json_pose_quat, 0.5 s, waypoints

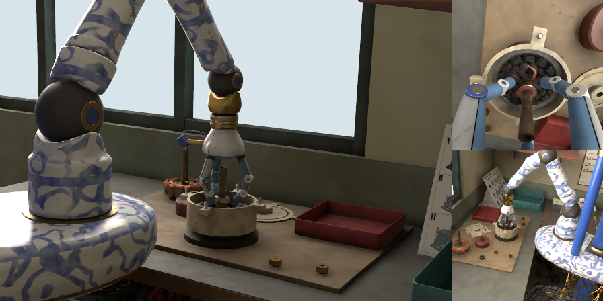R 449 85 104, 0 0 -100, 98 17 0, 49, tips 0 -33 147, 28 16 146, -28 16 146. Base. Camera -406 -1039 473, 60 78 -19, 80 -60 3
{"arm": {"position": [0.449, 0.085, 0.104], "rotation": [0.001, 0.643, 0.766, -0.002], "gripper": 0.049, "thumb": [0.000, -0.033, 0.147], "index": [0.028, 0.016, 0.146], "middle": [-0.028, 0.016, 0.146]}, "base": [0.000, 0.000, 0.000]}

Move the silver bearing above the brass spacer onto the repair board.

{"arm": {"position": [0.449, 0.084, 0.101], "rotation": [0.002, 0.640, 0.769, 0.000], "gripper": 0.043, "thumb": [0.000, -0.028, 0.146], "index": [0.025, 0.014, 0.146], "middle": [-0.025, 0.014, 0.146]}}
